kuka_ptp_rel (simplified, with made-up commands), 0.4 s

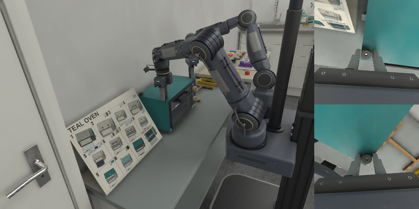R joints -4 25 12 88 -25 75 -15, 479 -176 189, 0 0 -100, 62 -78 0, 29. L joints -5 26 14 87 -26 75 30, 480 163 190, 0 0 -100, 7 -100 0, 29. Torso joints 442. Base. Camera -62 1040 667, 50 -74 -45, -85 -52 -9

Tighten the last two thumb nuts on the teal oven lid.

R: PTP_REL {A1 0.02, A2 0.07, A3 0.02, A4 -0.06, A5 0.00, A6 -0.03, A7 -0.09}
R: GRIP(0.3)
L: PTP_REL {A1 -0.01, A2 0.05, A3 -0.01, A4 -0.08, A5 0.02, A6 0.09, A7 -0.01}
L: GRIP(0.4)
